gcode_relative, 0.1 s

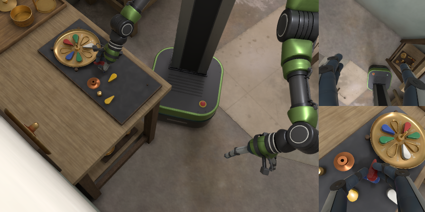R 341 -426 68, 2 -51 -86, -94 -31 16, 14, tips 0 -16 145, 12 10 145, -12 18 147. L 712 219 292, 9 0 -100, 0 -100 0, 126, tips 0 75 145, 12 -74 147, -12 -74 147. Base. Camera 1035 -88 1264, -42 -2 -91, -21 98 7

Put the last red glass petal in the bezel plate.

T1 G91 G1 X-11.6 Y-17.0 Z-2.3 A0.0 B0.4 C-4.4 S0.0
T1 M100 (thumb) 0.0 0.9 -0.3
T1 M100 (middle) 0.0 -1.0 0.0
